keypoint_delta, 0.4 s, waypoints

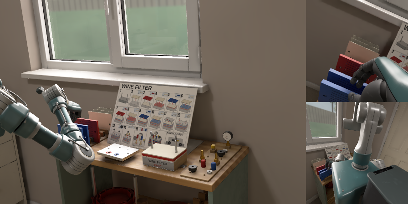R -426 559 1733, -17 95 28, 57 -14 81, 15, tips 15 32 125, 24 62 125, 6 62 125, -10 40 66, -22 39 60. Base. Camera 701, -2 27 96, 100 7 0

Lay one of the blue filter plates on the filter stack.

R497531501500501500499501501t500499500i499500500m499500500r500500500l500500500
